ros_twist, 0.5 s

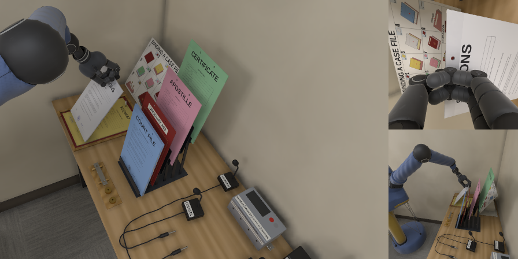R 703 -744 222, 33 -51 -80, -42 68 -61, 0, tips 0 0 163, 15 -27 118, -15 -27 119. Base. Camera -248 -946 1014, 67 -13 -73, -1 -98 18

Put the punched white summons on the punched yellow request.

twist: {linear: {x: 0.056, y: -0.089, z: -0.151}, angular: {x: 0.57, y: 0.35, z: 0.00}}
gripper: {position: 0.000}
thumb: {thumb_x: 0.000, thumb_y: 0.000, thumb_z: 0.000}
index: {index_x: 0.000, index_y: 0.000, index_z: 0.000}
middle: {middle_x: 0.000, middle_y: 0.000, middle_z: 0.000}
cmd_vel: {linear: {x: 0.000, y: 0.000}, angular: {z: 0.000}}
